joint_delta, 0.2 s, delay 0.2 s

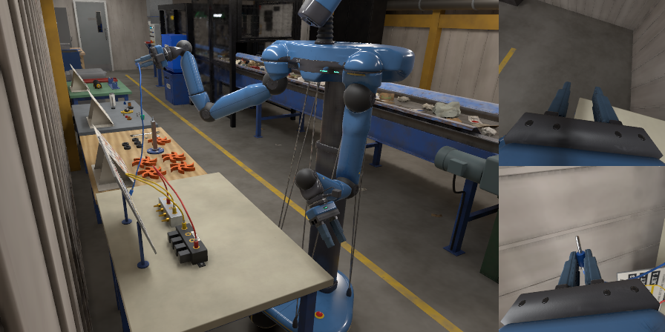R joints 60 57 108 40 -95 -100, 508 -665 594, 91 -29 -28, -26 9 -96, 15. L joints 4 -2 123 -44 -102 -121, 420 394 130, 12 70 -71, 99 -17 0, 42. Torso joints 701. Base. Camera 1326 947 795, -64 -68 -37, -73 68 1

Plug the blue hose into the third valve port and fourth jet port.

R498500493497505497486 L496503495498498502500 B459566446
